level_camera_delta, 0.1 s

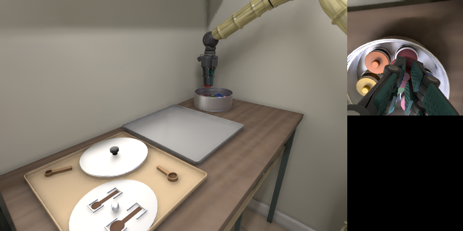R 201 282 1153, 0 100 -1, 90 1 44, 11. Base. Camera 408, -1 40 92, 100 1 0

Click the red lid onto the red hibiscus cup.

R502505503500500500489 B500500500
